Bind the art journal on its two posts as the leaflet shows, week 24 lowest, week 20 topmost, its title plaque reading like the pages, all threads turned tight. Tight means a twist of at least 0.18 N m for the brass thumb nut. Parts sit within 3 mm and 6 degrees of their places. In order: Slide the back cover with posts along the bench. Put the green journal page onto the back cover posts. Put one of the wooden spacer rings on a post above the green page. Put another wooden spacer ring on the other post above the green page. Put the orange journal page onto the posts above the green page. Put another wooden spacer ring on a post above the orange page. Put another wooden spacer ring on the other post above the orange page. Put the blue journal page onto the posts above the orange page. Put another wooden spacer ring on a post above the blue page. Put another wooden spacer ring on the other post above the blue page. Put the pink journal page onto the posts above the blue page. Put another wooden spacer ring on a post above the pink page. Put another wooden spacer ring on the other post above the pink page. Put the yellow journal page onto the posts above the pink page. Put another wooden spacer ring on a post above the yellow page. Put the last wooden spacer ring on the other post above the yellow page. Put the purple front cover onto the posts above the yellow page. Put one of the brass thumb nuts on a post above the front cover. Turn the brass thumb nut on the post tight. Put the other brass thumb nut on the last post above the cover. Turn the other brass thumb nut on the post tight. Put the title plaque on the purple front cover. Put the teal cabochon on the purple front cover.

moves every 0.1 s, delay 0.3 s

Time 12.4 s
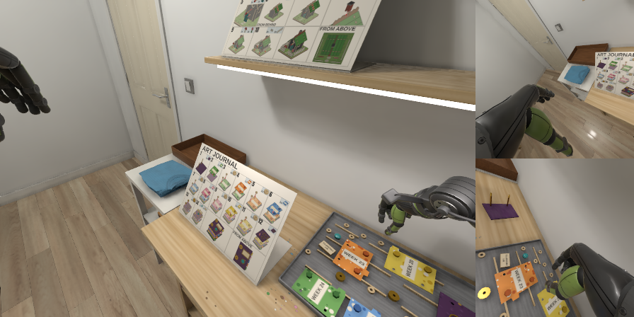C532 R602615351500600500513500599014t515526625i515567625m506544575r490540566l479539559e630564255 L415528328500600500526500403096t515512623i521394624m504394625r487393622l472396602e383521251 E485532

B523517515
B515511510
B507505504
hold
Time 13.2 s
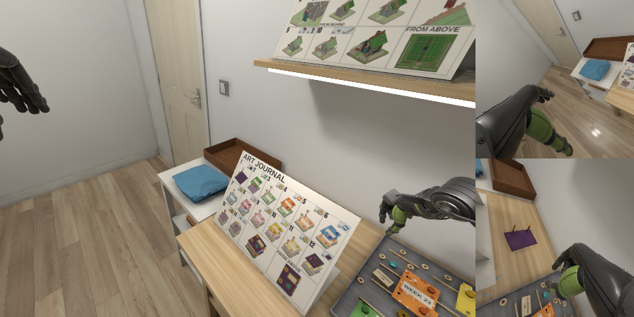C532 R602615351500600500513500599014t515526625i515567625m506544575r490540566l479539559e630564256 L415527327500600501526501403096t515512623i521394624m504394625r487393622l472396602e383521251 E485532

hold
hold
hold
L500499498 E499500
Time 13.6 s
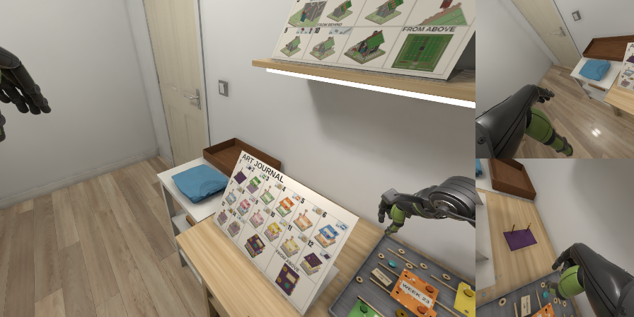C532 R602615351500600500513500599014t515526625i515567625m506544575r490540566l479539559e630564256 L415528328500600500526500403096t515512623i521394624m504394625r487393622l472396602e383521251 E485532

E486503
E460509
E426516
E394523
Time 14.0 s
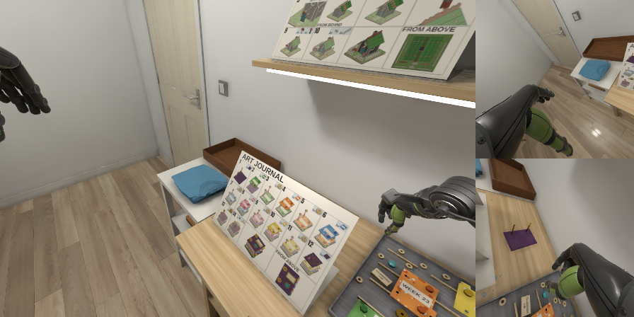C532 R601615353500600500512500599014t515526625i515567625m506544575r490540566l479539559e629564258 L414528327500600501527501404096t515512623i521394624m504394625r487393622l472396602e383521250 E484532

E370528
E359531
E361530
E378526
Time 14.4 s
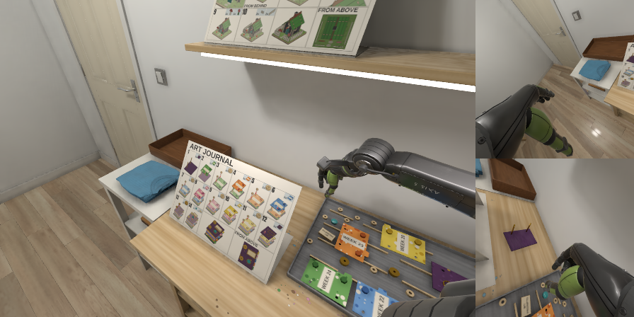C537 R546613382500600500473500596014t515526625i515567625m506544575r490540566l479539559e608562305 L383526288500600500562500421096t515512623i521394624m504394625r487393622l472396602e383519205 E462537

E406520
E442513
hold
hold
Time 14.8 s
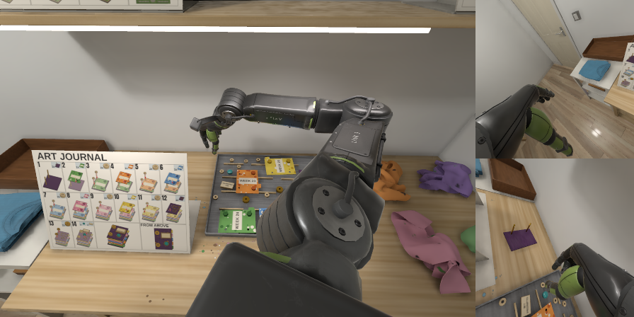C543 R459611385500600500427500568014t515526625i515567625m506544575r490540566l479539559e553560352 L369523220499600500594501465096t515512623i521394624m504394625r487393622l472396602e413517149 E431543

hold
hold
hold
hold
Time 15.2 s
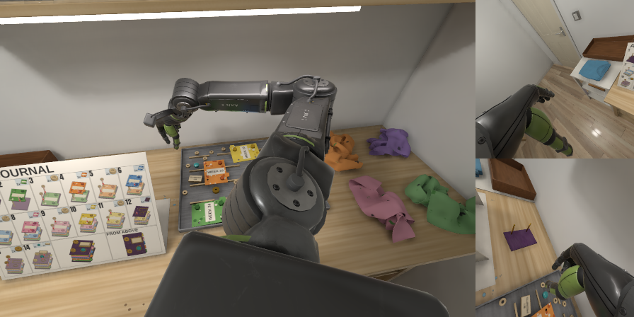C545 R444610381500600500421500561014t515526625i515567625m506544575r490540566l479539559e540559357 L371523207499600500597501474096t515512623i521394624m504394625r487393622l472396602e421516141 E425545

R486504503
R470510507
R458515510
R453517511
R450516510
R449515507
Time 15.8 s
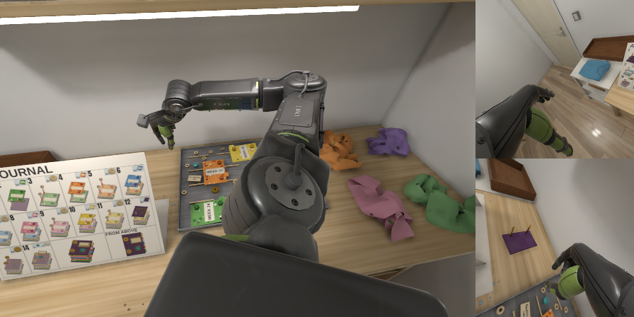C545 R435614383500600500421500561014t515526625i515567625m506544575r490540566l479539559e528555361 L371523207499600500597501474096t515512623i521394624m504394625r487393622l472396602e421516141 E425545

R451514502e442492500
R452513497e444495496
R453511495e445498492
R455512493e449504489
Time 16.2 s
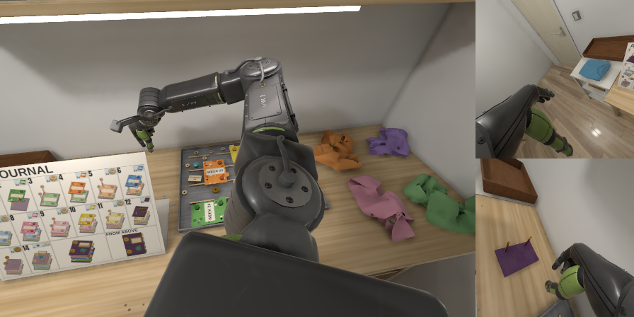C545 R414621387500600499420501561014t515526625i515567625m506544575r490540566l479539559e504550363 L371523207499600500597501474096t515512623i521394624m504394625r487393622l472396602e422516141 E425545

R461511494
R469510495
R480507496
R490505497
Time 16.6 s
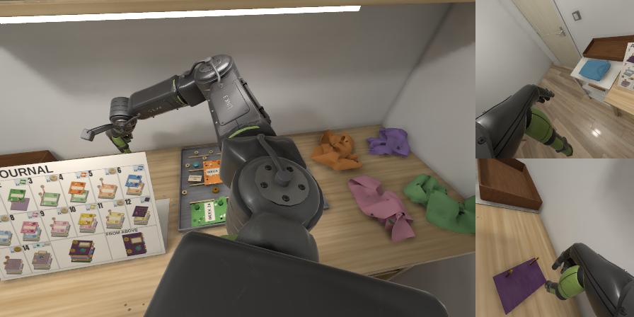C545 R394627385500600499420501561014t515526625i515567625m506544575r490540566l479539559e483551359 L371523207499600500597501474096t515512623i521394624m504394625r487393622l472396602e422516141 E425545

R497502499
hold
hold
hold
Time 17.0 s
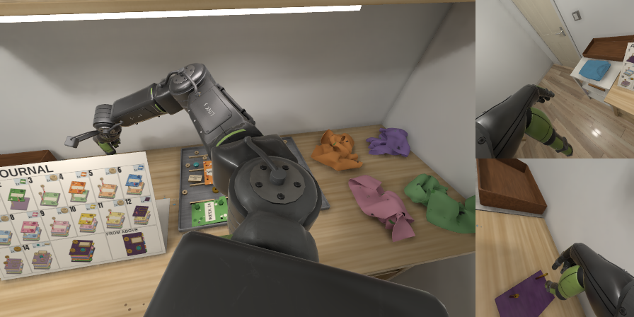C545 R386631383500600499421500561014t515526625i515567625m506544575r490540566l479539559e477553356 L371523207499600500597501474096t515512623i521394624m504394625r487393622l472396602e422516141 E425545

hold
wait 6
R502497498
hold
hold
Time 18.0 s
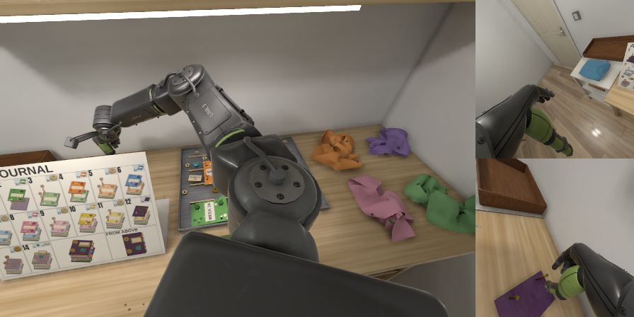C545 R386631384500600500421500561014t515526625i515567625m506544575r490540566l479539559e476553356 L371523207499600500597501474096t515512623i521394624m504394625r487393622l472396602e422516141 E425545

hold
R500500499
R499503499
R499507498501499500500
R500509498
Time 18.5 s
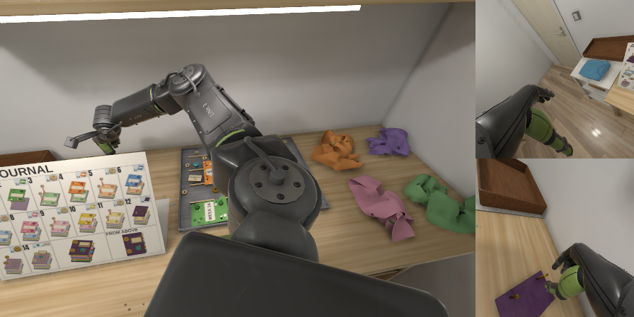C545 R386631383500600500421500561014t515526625i515567625m506544575r490540566l479539559e477553357 L371523207499600500597501474096t515512623i521394624m504394625r487393622l472396602e422516141 E425545

R501510499
R501510499
R501509499
R501506499
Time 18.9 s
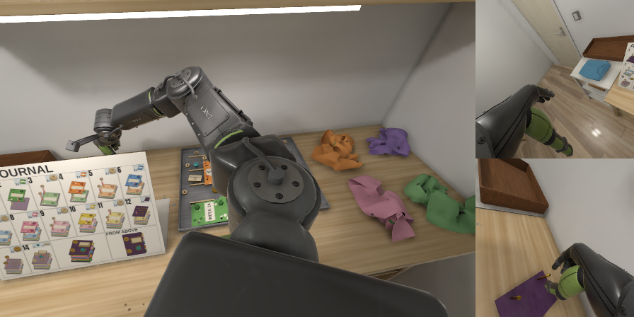C545 R386634383500600500420500560014t515526625i515567625m506544575r490540566l479539559e475555356 L371523207499600500597501474096t515512623i521394624m504394625r487393622l472396602e422516141 E425545

R501503499
R500501499
hold
hold
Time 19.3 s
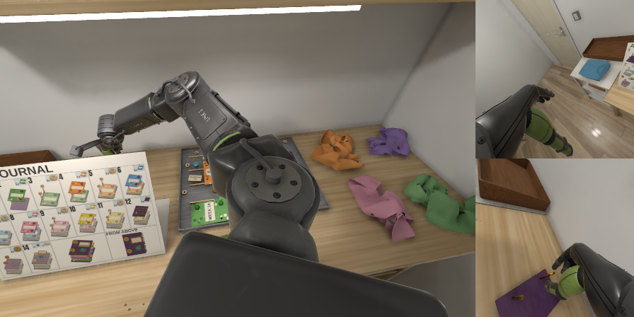C545 R386638383500600500420500560014t515526625i515567625m506544575r490540566l479539559e474557355 L371523207499600500597501474096t515512623i521394624m504394625r487393622l472396602e422516141 E425545

hold
Rt500507500i500495500
hold
hold
Rt500506500i501495500
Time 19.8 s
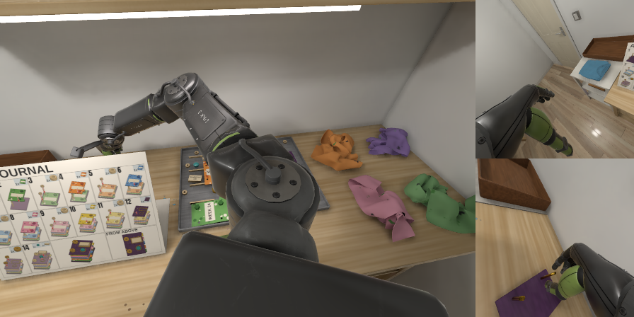C545 R385639383500600500420500560013t515527625i515566625m506544575r490540566l479539559e474557355 L371523207499600500597501474096t515512623i521394624m504394625r487393622l472396602e422516141 E425545

Rt500505500i501495500
Rt500505500i501495500
Rt499506500i500495500
Rt499506500i500495500
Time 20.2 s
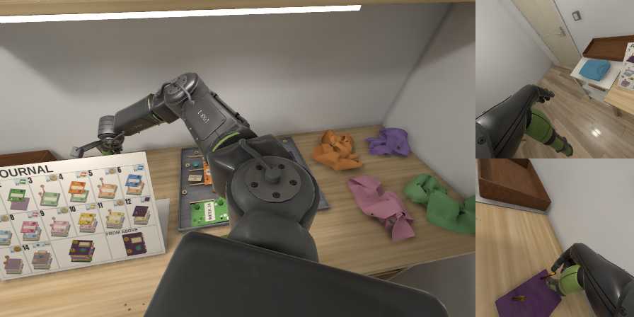C545 R385639383500600500420500560001t515535625i516560626m506543574r490540566l479539559e474557355 L371523207499600500597501474096t515512623i521394624m504394625r487393622l472396602e422516141 E425545

Rt500501499i501495500
Rt501509497i501493498m500500499r500500499
Rt503522491i504481491m500500497r500500497l500500498
Rt504533484i506471483
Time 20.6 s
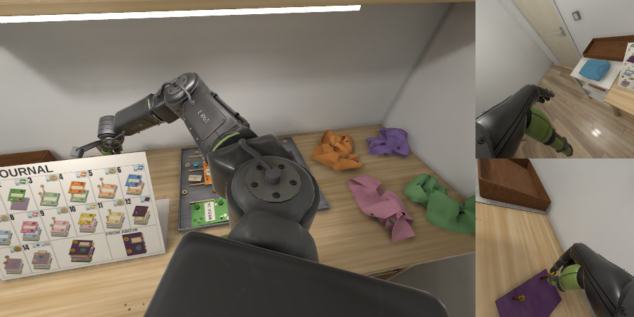C545 R385639383500600500420500560000t515538626i516556626m506543574r490540566l479539559e474557355 L371523207499600500597501474096t515512623i521394624m504394625r487393622l472396602e422516141 E425545

Rt505534482i504469481m500500497r500500497l500500497
Rt506525486i500477486m500500497r500500497l501500497
Rt508518490i502484491m500500497r500500497
Ri503486492m500500497r500500497l501501498
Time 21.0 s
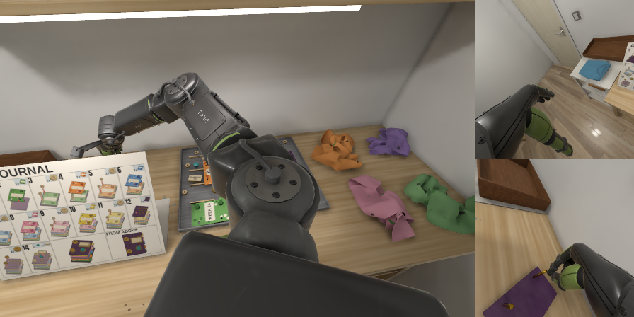C545 R386639383500600500420500560000t510554619i519542619m506544571r490540563l479539557e474557355 L371523207500600500597500474096t515512623i521394624m504394625r487393622l472396602e422516141 E425545

Ri503485491m500500497r500500497l500500498
Ri503485490m500500497l500500498
Rm500500497r500501497l500500498
Rt508515492i503488493m500500498r500501499
Rt506499500i500502501m500499501r500500502l500500502
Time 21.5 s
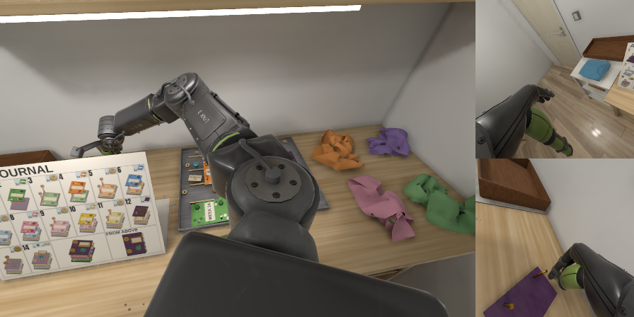C545 R385639383500600500420500560000t509554619i519541619m506546568r490540558l479540553e474557355 L371523207499600500597501474096t515512623i521394624m504394625r487393622l472396602e422516141 E425545

Rt504481504i498519506m500498504r499501505l500499506
Rt503475504i498525506m500499503r500500505l500499505
Ri499523506m500499505r500500503
Rt504484503r500500502l500500502
Rt502494501r500500502
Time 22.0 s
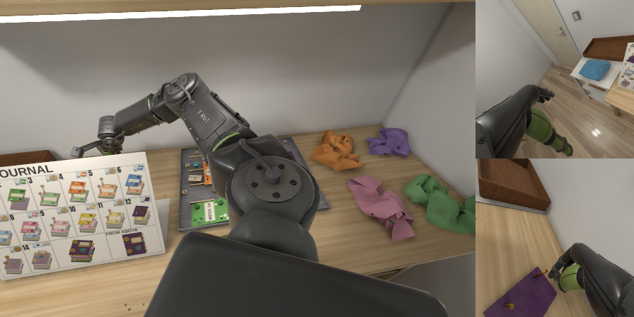C545 R385639383500600500420500560000t508544620i518550623m506544571r490541562l479539557e474557355 L371523207499600500597501474096t515512623i521394624m504394625r487393622l472396602e422516141 E425545

Rt502498501i499501500r500500502
Rr500500502
hold
R501499498499500500500t501500500
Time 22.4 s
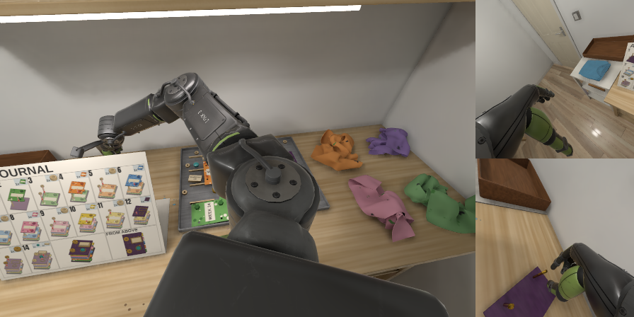C545 R385639383500600500420500560013t513527624i517566627m506544574r490540565l478539559e474557355 L371523207499600500597501474096t515512623i521394624m504394625r487393622l472396602e422516141 E425545

R500499496497499502500
R500499494496499503500i499500499
R500499493495498504500
R499499492494497505500i499500500
R499499493493497505500i499500500
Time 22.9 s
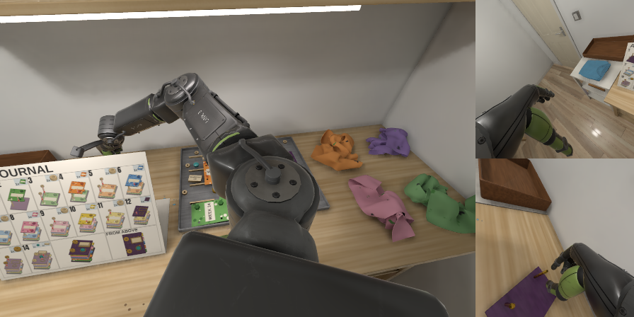C545 R385639382498600498420500559013t514527624i517566626m506544574r490540566l478539559e475558355 L371523207499600500597501474096t515512623i521394624m504394625r487393622l472396602e422516141 E425545

R499499494494498504500
R500498496496499503500
R500498497
hold
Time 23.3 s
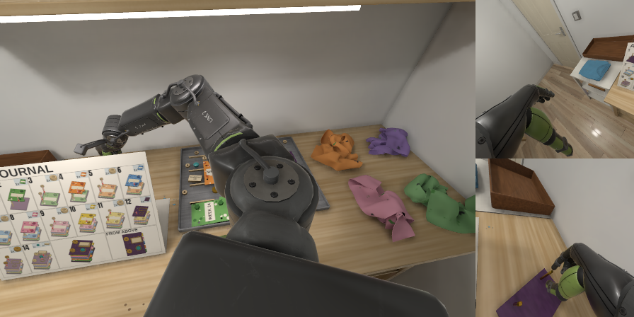C545 R384639379492599488417500556013t514527624i515566626m506544574r490540566l478539559e477559356 L371523207499600500597501474096t515512623i521394624m504394625r487393622l472396602e422516141 E425545

hold
hold
hold
hold
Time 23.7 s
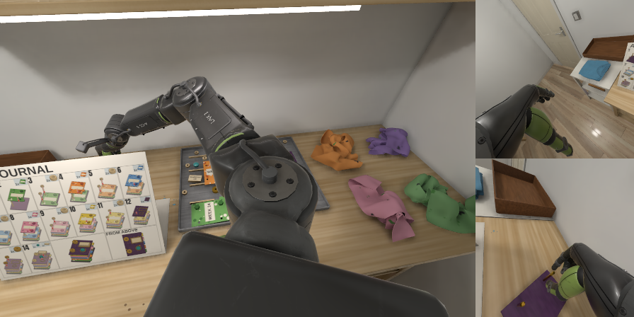C545 R384639379490599486417500556013t515527624i515566626m506544574r490540566l478539559e477560357 L371523207499600500597501474096t515512623i521394624m504394625r487393622l472396602e422516141 E425545

Rt501500500
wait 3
R500499497
hold
R500498497
hold
Rt500503500i500494500
hold
Ri500494500
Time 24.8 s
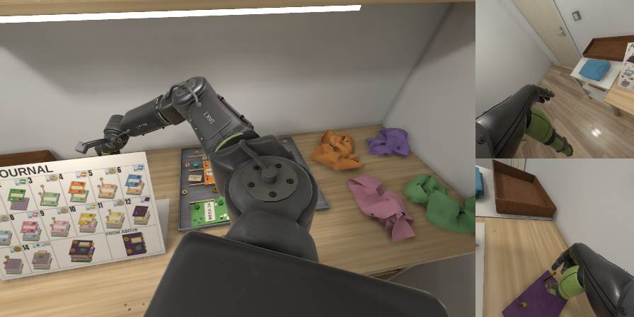C545 R383639378490599486417500556013t515527624i515566626m506544574r490540566l478539559e477560356 L371523207499600500597501474096t515512623i521394624m504394625r487393622l472396602e422516141 E425545

Rt500503500i501494500
hold
Rt500503500
Rt500503501
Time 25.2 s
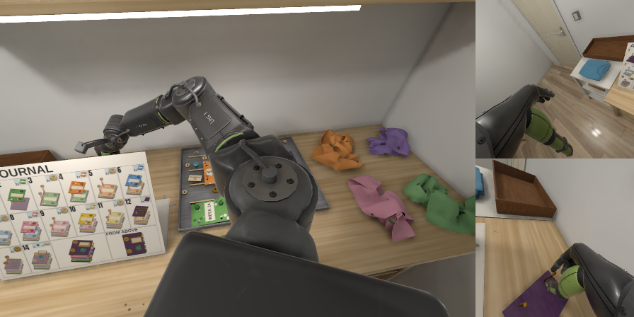C545 R384639378490599486417500556007t515530624i516560626m506544574r490540566l478539559e477560356 L371523207499600500597501474096t515512623i521394624m504394625r487393622l472396602e422516141 E425545

hold
Rt500504500
Rt500502499i500498499
Rt500503500i500500499
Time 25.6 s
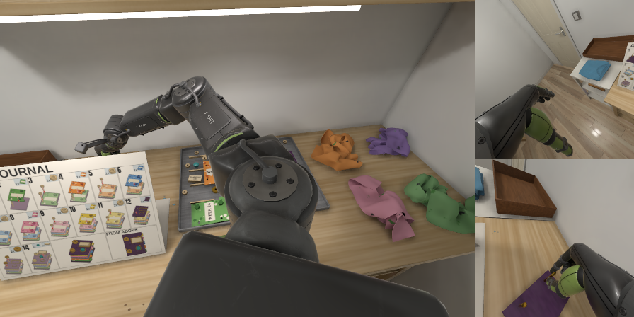C545 R384639378490599486417500556002t515533624i516556626m506544574r490540566l478539559e477560356 L371523207499600500597501474096t515512623i521394624m504394625r487393622l472396602e422516141 E425545

hold
Rt500502499i500496499
Rt500506498i501492498m500500498r500500498l501501499
Rt501509496i502489496m500500497r500500497l501501497
Rt500508497i501492497m500500497
Rm500500497r500500497
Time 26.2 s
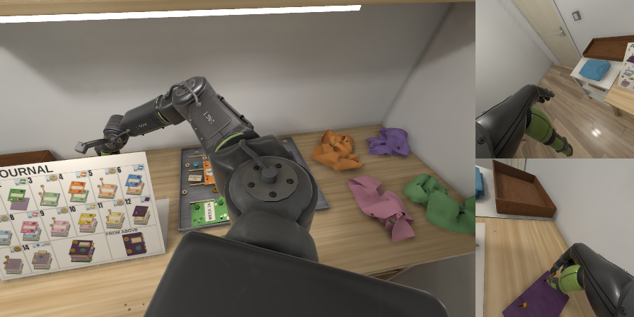C545 R384639378490599486417500556000t515537624i516555625m506544574r490540566l478539559e477560356 L371523207499600500597501474096t515512623i521394624m504394625r487393622l472396602e422516141 E425545

R501497499t500505499i500497499m500500497r500500497l500500498
R501494499t500500501i500501500m500500497l500500498
R501490499m500500497r500501498
R501486499t500498501i499503501m500500505r500500505l500499505
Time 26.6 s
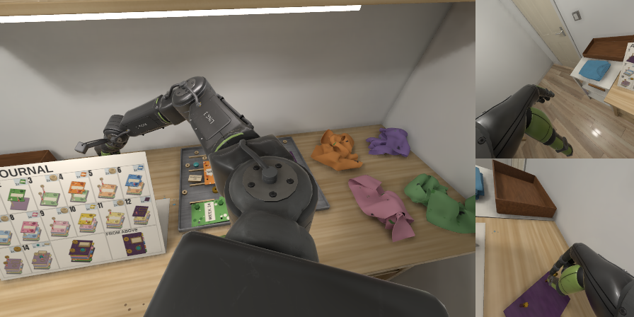C545 R384639378490599486417500556000t515540623i517550624m506544570r490540562l479540556e477560356 L371523207499600500597501474096t515512623i521394624m504394625r487393622l472396602e422516141 E425545

R501483498i499504502r500500505l500499504
R501480498
R501486499m500500502r500500502l500500501
Rl500500501
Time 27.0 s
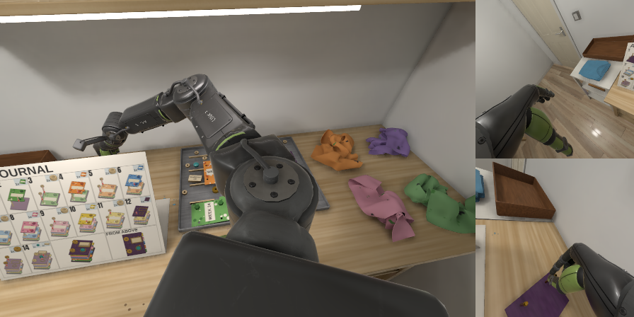C545 R384635378490599486417500556000t515539624i516553625m506544571r490540563l479539557e479557357 L371523207499600500597501474096t515512623i521394624m504394625r487393622l472396602e422516141 E425545

hold
Rt500498500i500502499
R501497498500501500500t500486500i499514499
R501495497499503499500t500475500i499526499
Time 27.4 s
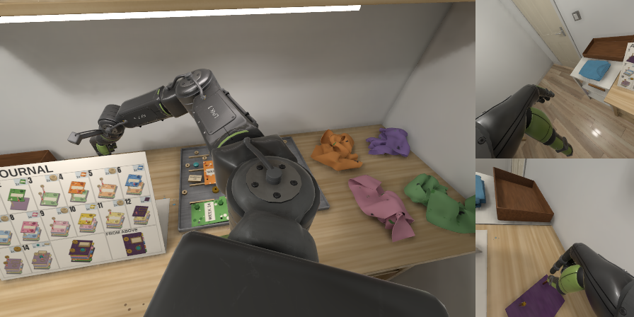C545 R384631378490599486417500556000t515538624i516556626m506544574r490540566l479539559e479556358 L371523207499600500597501474096t515512623i521394624m504394625r487393622l472396602e422516141 E425545

R502495496499506498500t500472500i499528500
R502496494498509498500t500481500
R502497493498510497500
R502499493498511496500i500502500
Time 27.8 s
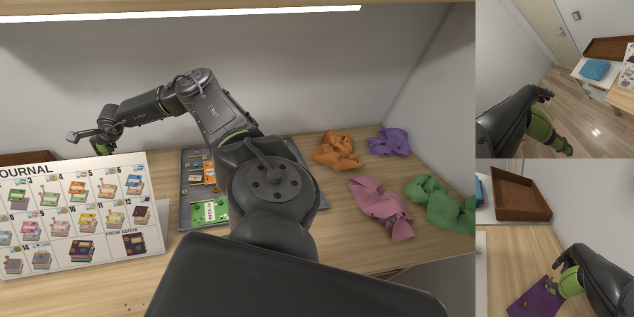C545 R384630377491598485420502560029t515517625i515578625m506544574r490540566l478539559e479555358 L371523207499600500597501474096t515512623i521394624m504394625r487393622l472396602e422516141 E425545

R501499492498512496500
R501499492498512496500
R502500493497511496500
R502500493497511496500
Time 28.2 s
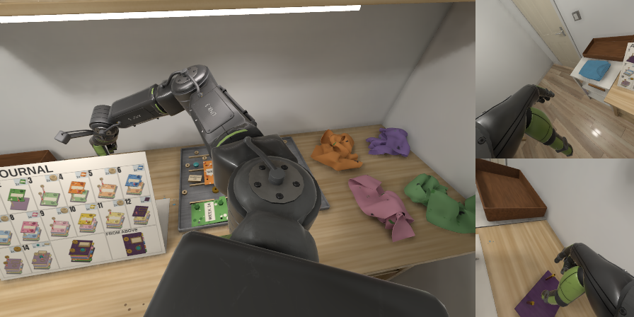C545 R384630375493598483431508572043t515507624i515586625m506544574r490540566l478539559e477553357 L371523207499600500597501474096t515512623i521394624m504394625r487393622l472396602e422516141 E425545

R502499493498511497500
R502499493499510497500
R502499494499508497500
R501499496499506498500
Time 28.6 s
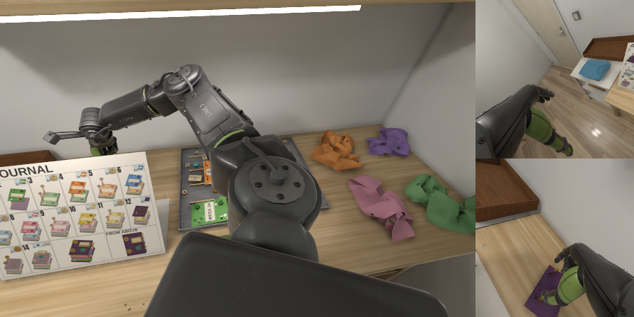C545 R385630372496598480445514582043t515507624i515586625m506544574r490540566l478539559e474553355 L371523207499600500597501474096t515512623i521394624m504394625r487393622l472396602e422516141 E425545

hold
hold
R501498499500500499500
hold
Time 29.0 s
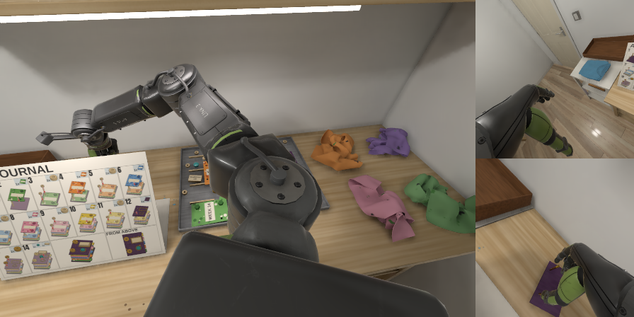C545 R385631371497598479453517587043t515507624i515586625m506544574r490540566l478539559e472552354 L371523207499600500597501474096t515512623i521394624m504394625r487393622l472396602e422516141 E425545

hold
hold
hold
hold
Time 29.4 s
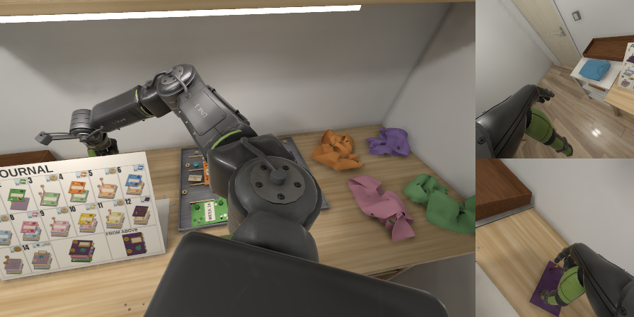C545 R385630371498598479453517587043t515507624i515586625m506544574r490540566l478539559e472552354 L371523207499600500597501474096t515512623i521394624m504394625r487393622l472396602e422516141 E425545

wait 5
R502506499
R502513498
R502517498
R502517499500499501500
R504513500
R506507501
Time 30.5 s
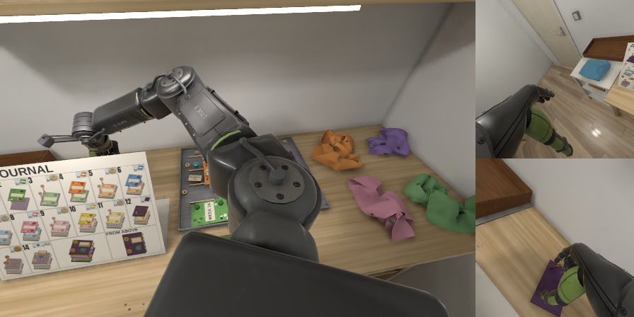C545 R385634370498598479453518587043t515507624i515586625m506544574r490540566l478539559e471555354 L371523207499600500597501474096t515512623i521394624m504394625r487393622l472396602e422516141 E425545

R508502502500498500500
R510500502500497500500
R513499503500495500500
R515499504500493500500
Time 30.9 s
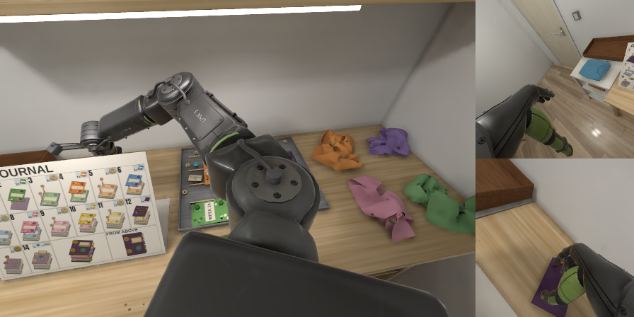C545 R387639371497598479452517586043t515507624i515586625m506544574r490540566l478539559e472556354 L371523207500600500597500474096t515512623i521394624m504394625r487393622l472396602e422516141 E425545

R517499505500492500500
R518499505500491500500
R518499506500491500500
R518499507500491500500
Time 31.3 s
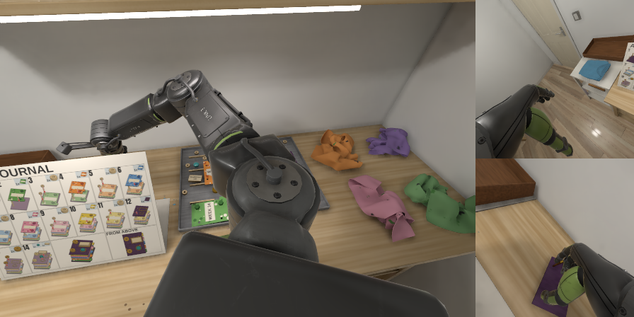C545 R392640373499598479445517582043t515507624i515586625m506544574r490540566l478539559e478556357 L371523207499600500597501474096t515512623i521394624m504394625r487393622l472396602e422516141 E425545

R518499508500491500500
R517499508500491500500
R517499508500491500500
R516499508500491500500
